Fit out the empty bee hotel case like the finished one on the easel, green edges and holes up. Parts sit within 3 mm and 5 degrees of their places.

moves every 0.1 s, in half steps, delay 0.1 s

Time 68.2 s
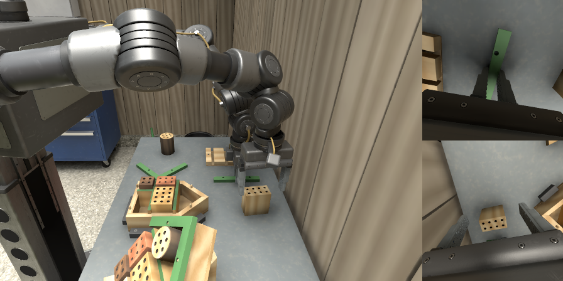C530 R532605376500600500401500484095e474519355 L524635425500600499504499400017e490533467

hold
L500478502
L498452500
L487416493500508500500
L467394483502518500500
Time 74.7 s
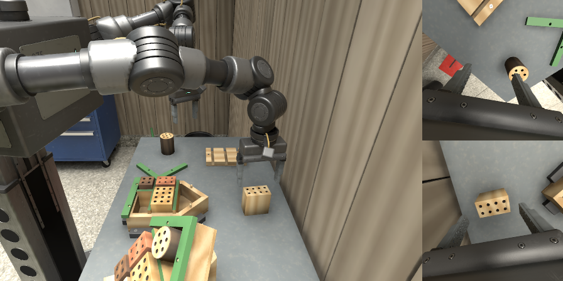C530 R533610391500600500401500484095e474526370 L477604480499600499420499440076e472510534

hold
hold
L500498500
hold
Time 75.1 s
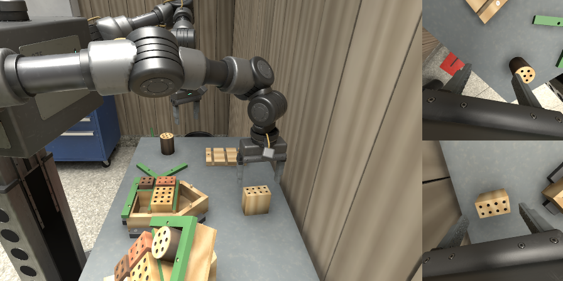C530 R533610391500600500401500484095e474526370 L477606481500600500421500439076e470511536

R500510500
R498532500
R498542500
R498534500
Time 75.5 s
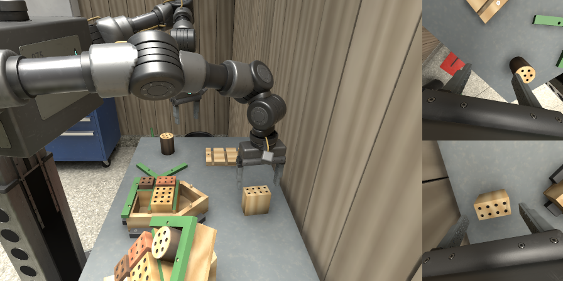C530 R533614391500600500401500484095e474528371 L477606481500600500421500439076e470511536

R500518500
R500508500
R500504500500500500460
R500502500502500500460
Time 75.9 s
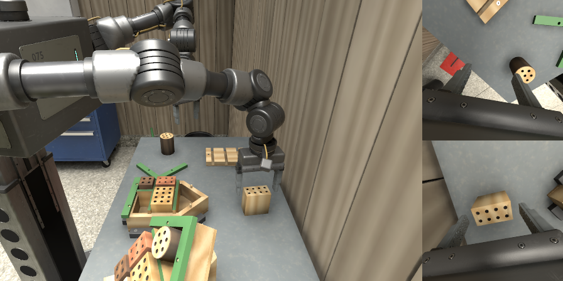C530 R533618391500600500401500484095e474532371 L477606481500600500421500439076e470511536

R500500500502500500460
R500500498500500500460
R500498500500500500460
R498500500500500500490
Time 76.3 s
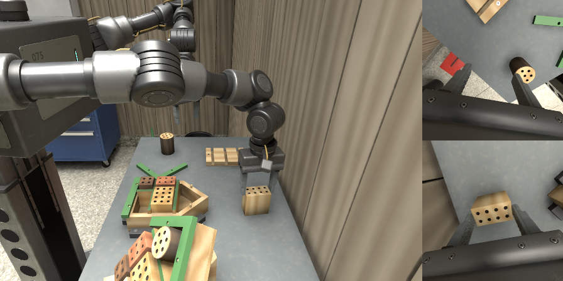C530 R533618391500600500401500484070e474532371 L477606481500600500421500439076e470511536

R500500500500500500490
R500500500500500500490
hold
hold
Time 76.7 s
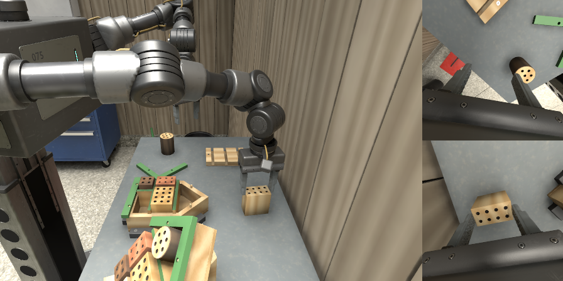C530 R533618391500600500401500484070e474532371 L477606481500600500421500439076e470511536

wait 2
R490482497500496500500
R476464496500488500500
R449442492500472500500
R418428491500456502500e497414393
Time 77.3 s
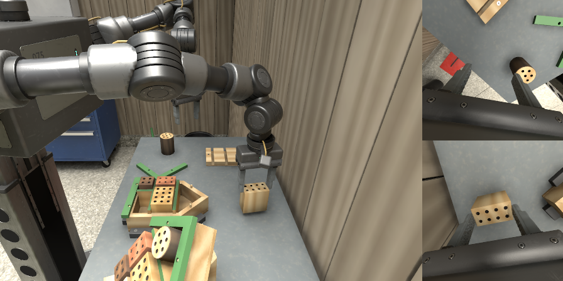C530 R529613390500600500403500476070e475524362 L478606481500600500421500439076e470511536

R395422489500446500500e488412385
R383428488500438500500e479416398
R377438486500436502500
R373446487500432504500
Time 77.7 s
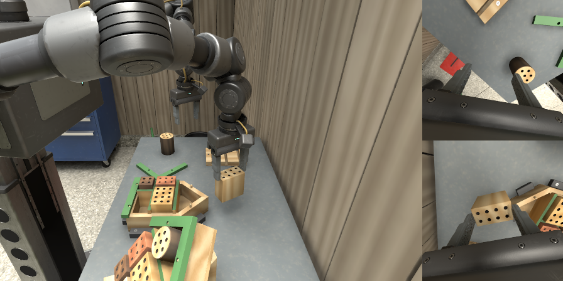C530 R510600388501600500417501445070e473511346 L477606481500600500421500439076e470511536

R369456485500432502500
R367464485500430502500
R365474485500430502500
R363484484498428502500e476464470
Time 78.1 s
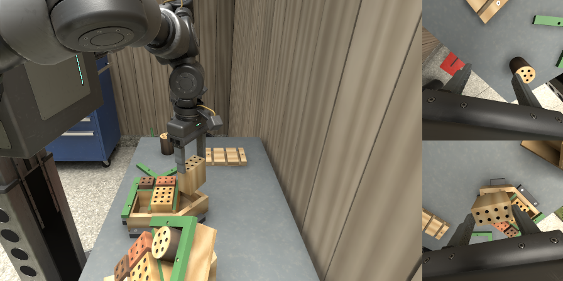C530 R482591385501600501456501410070e465498330 L477605481500600500421500439076e470511536

R367500485498430502500e483474483
R377514488498434504500e494488496
R408526490500452504500e504506502
R440530493500470504500
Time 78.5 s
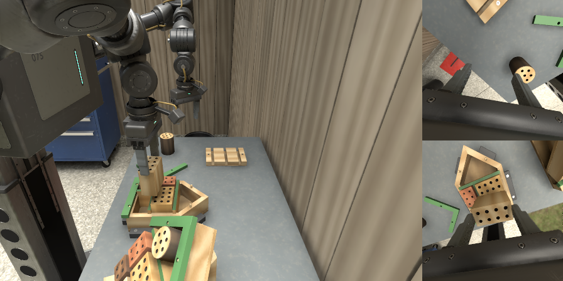C530 R460592383501600500494500400070e463494328 L477605481500600500421500439076e470511536

R472522496500486502500
hold
hold
hold
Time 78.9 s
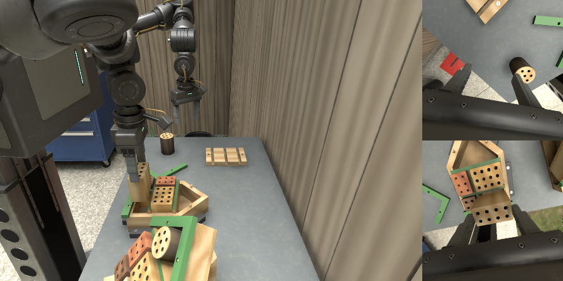C530 R455595382500600500503500400070e465497329 L477606481500600500421500439076e470511536

R498512500
R498526500500498502500
R500528500
R500520500
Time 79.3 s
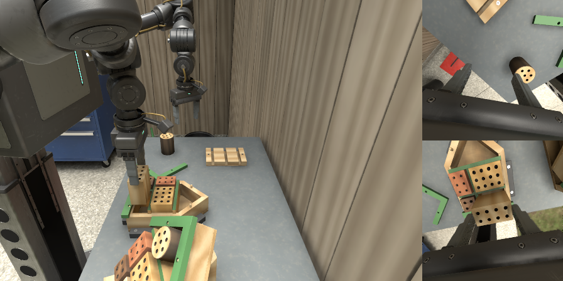C530 R455599382499600500504500400070e466499329 L477605481500600500421500439076e470511536

R500516500
R498518500
R498532500
R500546500
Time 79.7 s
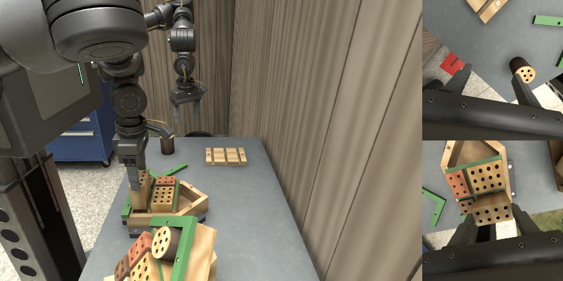C530 R455603382499600500504500400070e468504330 L477605481500600500421500439076e470511536

R500556500
R500554500
R500540500
R500522500
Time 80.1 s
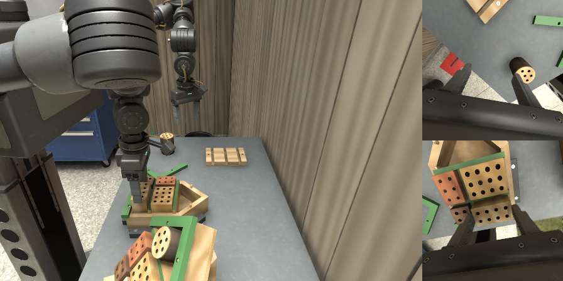C530 R455613382499600500504500400070e471512331 L477606481500600500421500439076e470511536

hold
hold
hold
R500500500500500500513
hold
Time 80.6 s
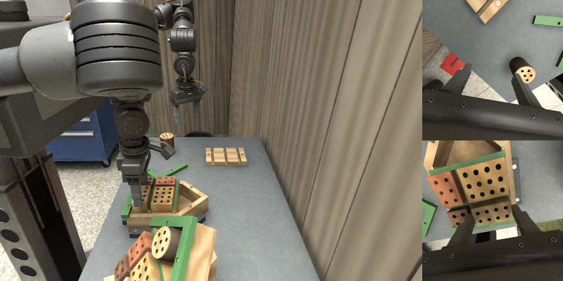C530 R455615382499600500504500400070e471515332 L477606481500600500421500439076e470511536

hold
hold
R500490504500498500500
R501476512500494500500
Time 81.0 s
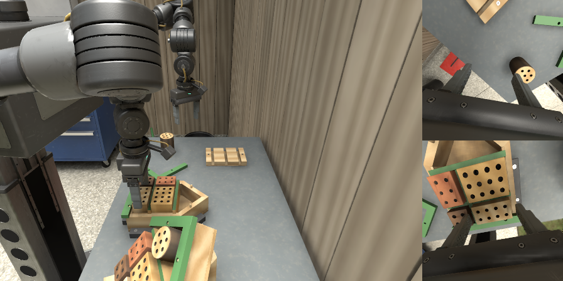C530 R455614382499600500504500400083e471515332 L477606481500600500421500439076e470511536

R505464539500484500460e497460538
R512460575500468498460
R517468608500452498460
R520488624500444500469
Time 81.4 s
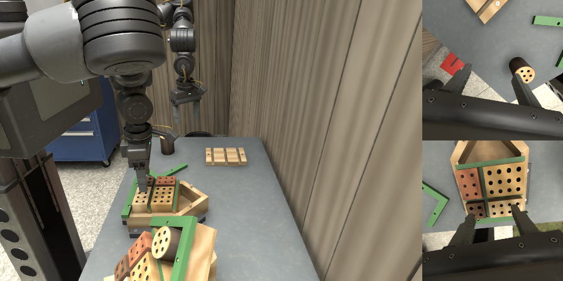C530 R457608392500600500519500402060e471509338 L477605481500600500421500439076e470511536

R521514626500442500500
R522536624500444500500e502528623
R519554612500448498500
R516568600502454498500
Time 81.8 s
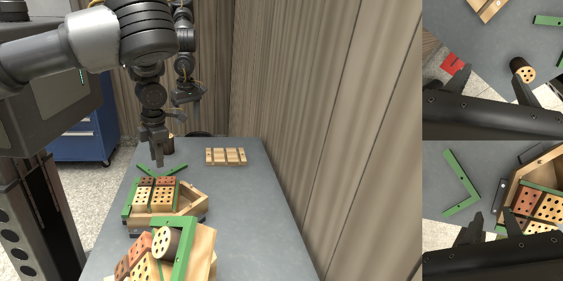C530 R461613419500600499558500419037e472513368 L477605481500600500421500439076e470511536

R512570577502464498500
R510562547502478498500
R506542523500490500500 L500500498
R504520504500496500500
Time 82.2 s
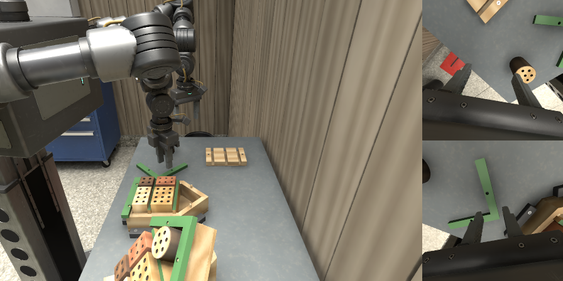C530 R463624430500600500571500430037e471521378 L477606482500600500421500439076e470511536

R500506500
hold
hold
R500522498e504526496
